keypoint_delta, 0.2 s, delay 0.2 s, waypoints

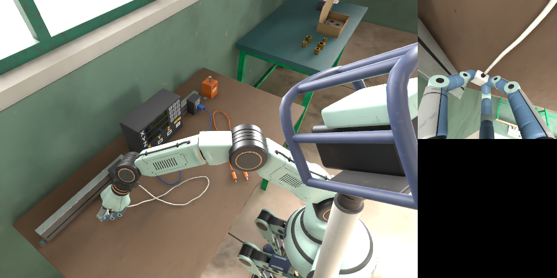R -348 840 370, -48 84 -23, 45 1 -90, 12, tips 0 -32 145, 2 1 145, -7 1 147. Base. Camera 885, 1 76 65, 100 -1 0

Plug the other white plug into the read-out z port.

R586476541492500561493501494t500537480i461478452m544477447 B499499500
